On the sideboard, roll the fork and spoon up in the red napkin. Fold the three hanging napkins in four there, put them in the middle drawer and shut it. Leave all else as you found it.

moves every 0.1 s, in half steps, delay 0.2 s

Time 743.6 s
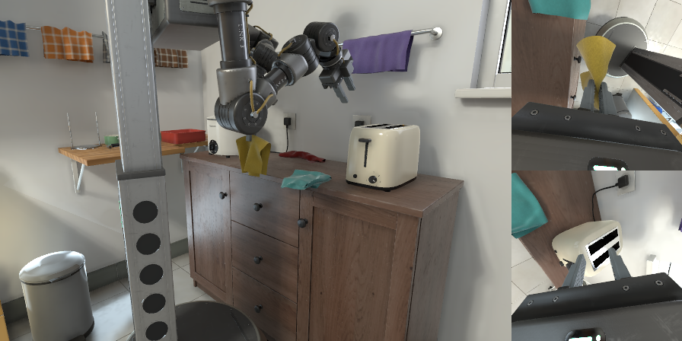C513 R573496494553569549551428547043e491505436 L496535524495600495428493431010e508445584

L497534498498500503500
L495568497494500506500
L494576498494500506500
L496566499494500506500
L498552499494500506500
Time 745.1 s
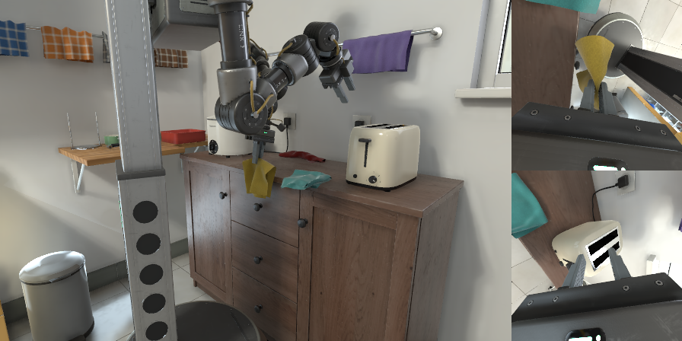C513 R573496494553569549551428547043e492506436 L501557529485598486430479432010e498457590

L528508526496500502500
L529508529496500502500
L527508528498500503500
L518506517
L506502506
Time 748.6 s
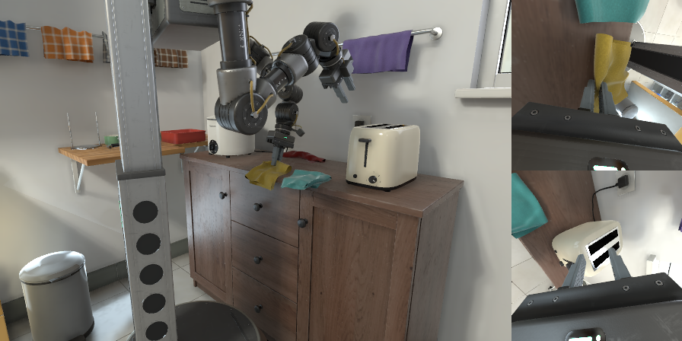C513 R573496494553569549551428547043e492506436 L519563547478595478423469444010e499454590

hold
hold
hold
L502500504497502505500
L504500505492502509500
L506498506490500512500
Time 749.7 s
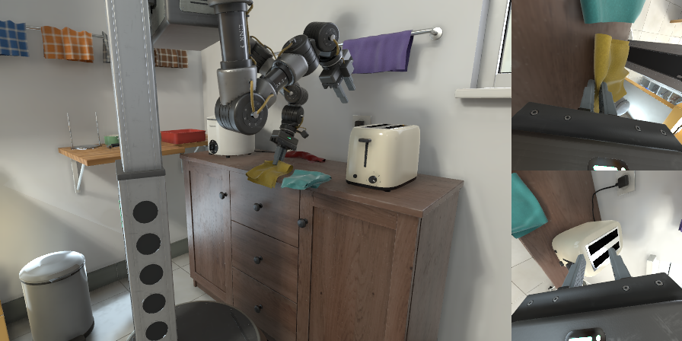C513 R573496494553569549551428547043e492506436 L520563548468590469427456448010e502455585

L507502507491500511500
L507504507491500511500
L504504508491500511500
L507502507492500509500
L508500503
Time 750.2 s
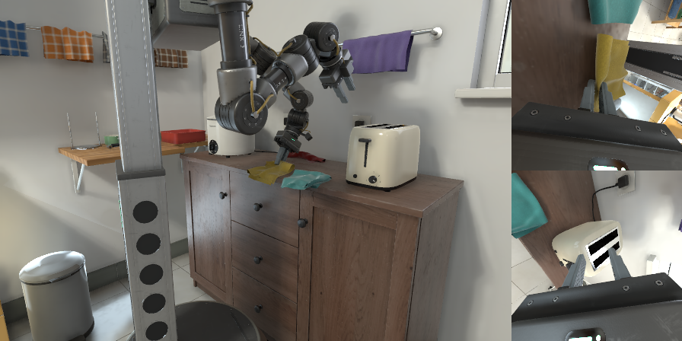C513 R573496494553569549551428547043e492506436 L522563550459583461432444453010e506458575

hold
hold
hold
hold
hold
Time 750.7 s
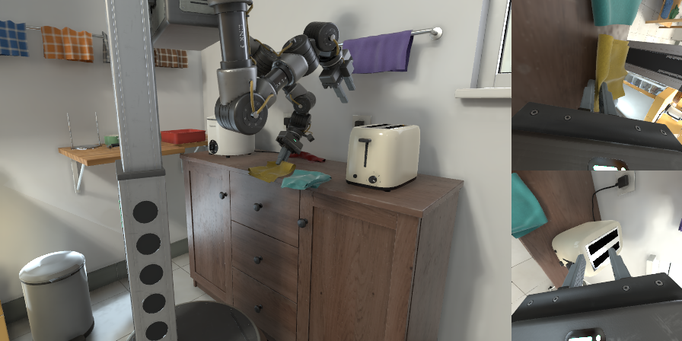C513 R573496494553569549551428547043e492506436 L523563551457580458433441455010e507461567

hold
L497500501
hold
hold
hold
L502500501499498502510
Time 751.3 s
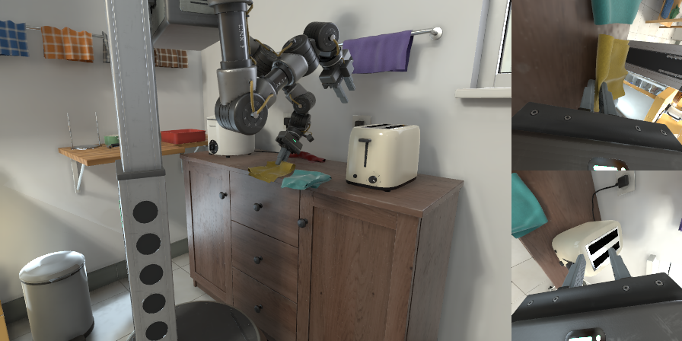C513 R573496494553569549551428547043e492506436 L523564551457580459433441455010e507461568

L502498501501496503512
L502498501503496502500
L503500502503496502510
L505500503504496498500
L507500507507496497500
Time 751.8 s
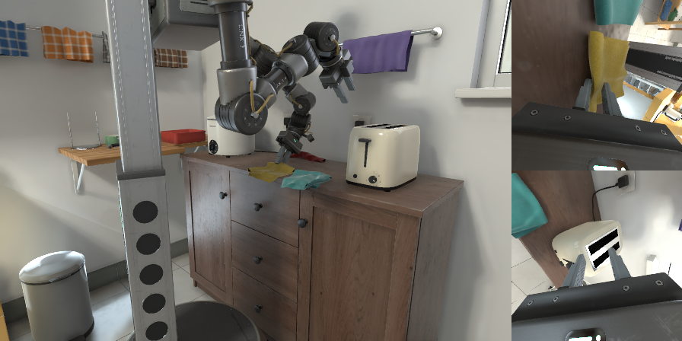C513 R573496494553569549551428547043e492506436 L523563551457580458435440453022e507461567

L513500513508496496500
L516502515509498494503
L518500517509496494500
L518498517509496494500
L518498517509496494500
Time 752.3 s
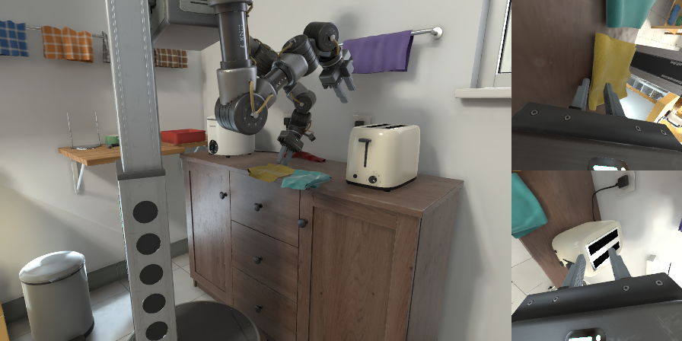C513 R573496494553569549551428547043e492506436 L526564554461584462435445447027e507460568

L517496518509496494500
L511498512508498496500
hold
L499500497500500500500
hold
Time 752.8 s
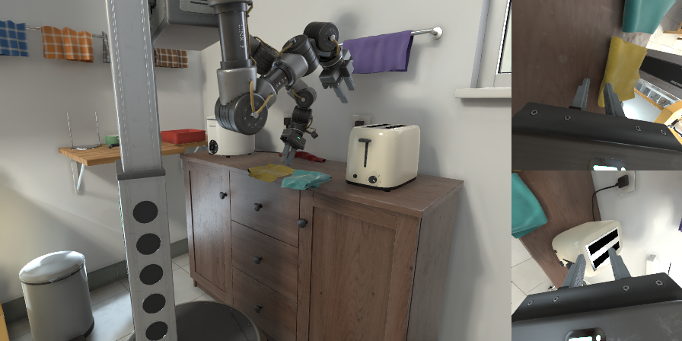C513 R573496494553569549551428547043e492506436 L530563558466588467434453441027e507458572

hold
hold
R507486507500504500500 L506476499502500497503
R514474512500506500500 L511452498506500494500
R518470512501506498500 L518440498508500491500
R517470514501508498500 L517442497508500491500e495448554
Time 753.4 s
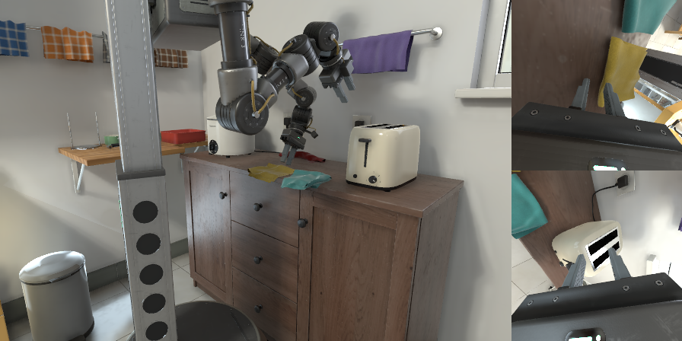C513 R573495495553569549551428546043e495506434 L530561558467589468434454441027e507457574

R514470514500508500500 L516442498507500493500
R516472513500506500500 L515444495507500493500
R517472514501506498500 L515444495507498493500
R516468515501508498500 L516442498507498493503
R523458520501510498500 L523426498509500489500
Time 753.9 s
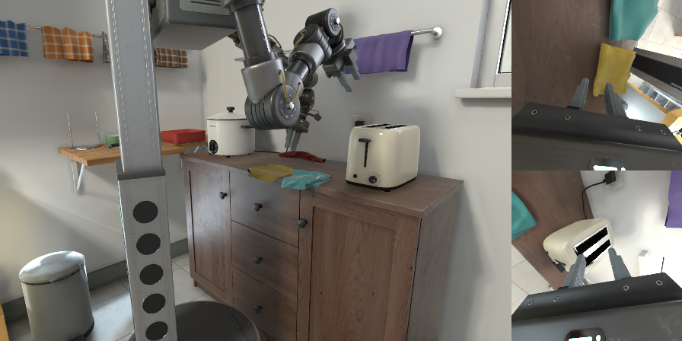C513 R578487498557569545554427543043e511503430 L535546557474593475431464437030e506444588

R530450524500512500500 L531406497514500486505
R533448526500514500500 L533396498515498484500e508424520
R530448527501516498500 L533400498514498486500
R530450527501514498500 L534404499514500486500e512420501
R533450526501514498500 L534404499515500484504e516410494
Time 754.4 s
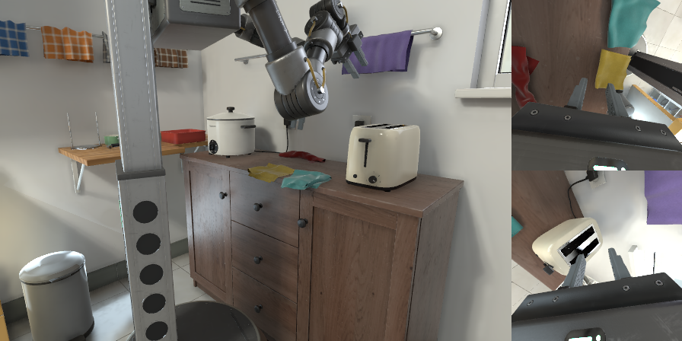C513 R585476504562568539557426537043e529496435 L542524556486598485428480433035e506428595

R531454525501514498500 L533408500515500484500e513404484
R530456524501514498500 L535414502514500486500e513408477
R531456525501514498500 L537414503516498487500
R530460527501516498500 L535418502517498485503e507430476
R530462527501516498500 L537422503515500484500e505434474
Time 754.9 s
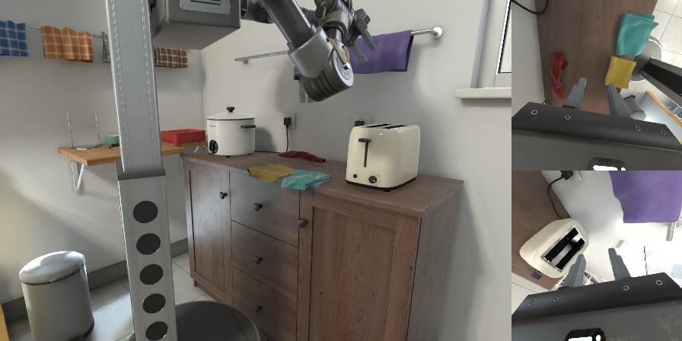C513 R593463511568566531560425528043e545484443 L551499556500600499427500431039e509405593

R527466525501514498500 L536430504514500486500e503434471
R516480515e525472509 L521458502508500491500e502456479
Re519482493 L507484500
R503498499501500498500e517488485 L502496501
R509490508501504498500e522476495 L512478503506498494503
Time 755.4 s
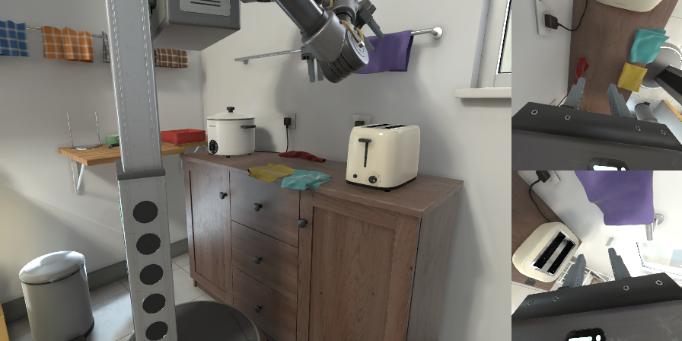C513 R600454517573565522562424520043e556471449 L559481557513598512429518432042e510388587

R521478519501510498500e529458510 L527452506512498489500
R528472523498502503500e513464530 L536438504512500489500e499446468
R530472524496490509500 L537436505508500491500e497442465
R527474525494482513500 L538438508507500493500e497454469
R526476527492480512500 L539440509506500494500e499466473
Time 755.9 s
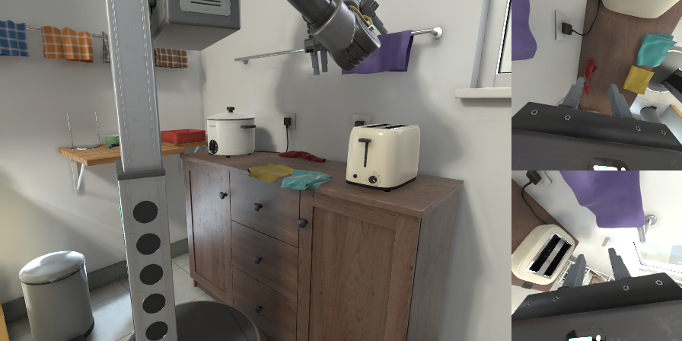C513 R605450521573565520563424518043e560465451 L564472558519597518431526433045e510381582

R526476527492480512500 L540444512506500494500e500472474
R527476528494480513500 L542444513507500493500e499474473
R526478527494480513500 L543448511507500493500e499478473
R524480525492480512500 L543450511504500493500
R524480525492480512500 L543452514506500494500
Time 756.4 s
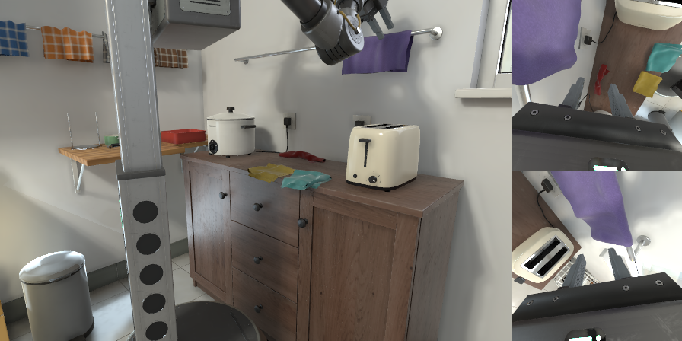C513 R612444528560575527567434534043e555460466 L575456561524594524433534435045e509372575

R525482528492480512500 L545454515507500493500
R525484528492480512500 L547456516507500493500
R524484525494482513500 L544460517507500493500
R524486525494482513500 L546462518507500493500
R521488526493482510500 L546466518506500494500
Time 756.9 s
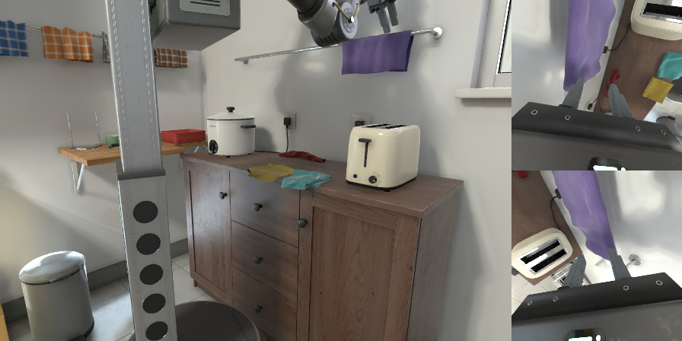C513 R619439536543584532566446553043e555444480 L588443565530591529435542437045e511368565

R513492516496486507500 L531478511503500495500
R506496506
hold
hold
R498500499
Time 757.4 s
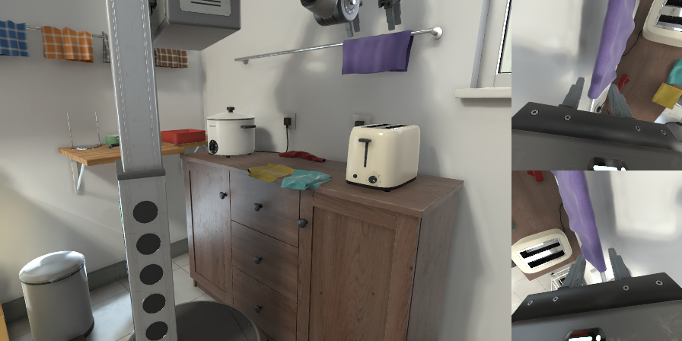C513 R623437540533588533563453562043e556434483 L596437568533589532437547438045e513369560

L500500500
hold
L503500499
hold
hold
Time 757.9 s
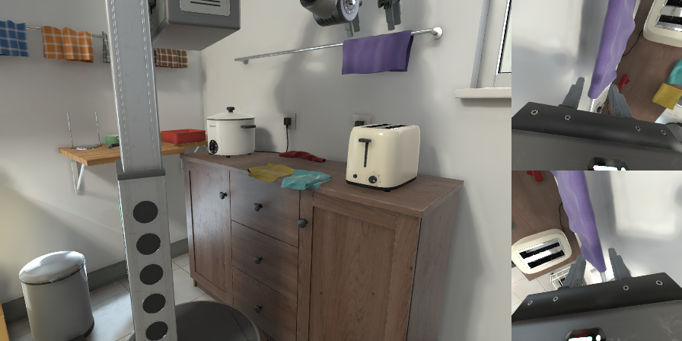C513 R623437540534588533563453562043e556435482 L596437568534588532437547438045e513369560

L498498499
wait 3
L500500500
Re502490501
hold
Re507478500
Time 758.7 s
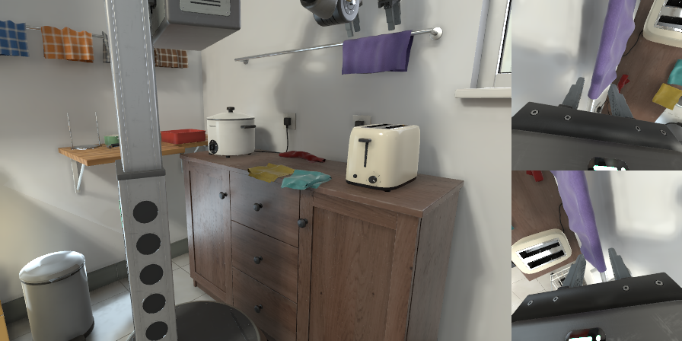C513 R623437540534588533563453562043e556435482 L596437568534588532437547438045e513369560

Re509472501
Re511474495
Re513466494
Re515464491
Re518460488
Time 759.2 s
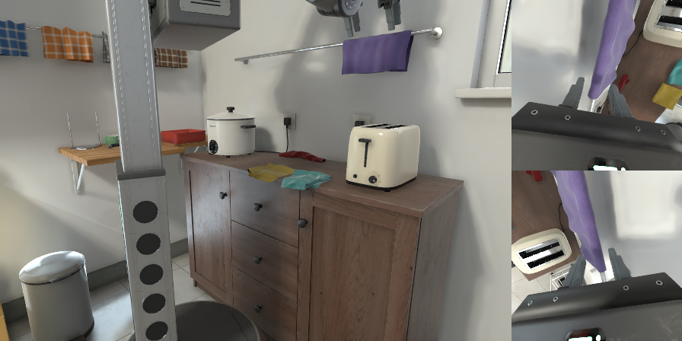C513 R623437540534588533563453562043e558429482 L596437568534588532437547438045e513369560

Re521454483
R499498502e522450481
Re523446477
Re521444476
Re517446478 Le501500498
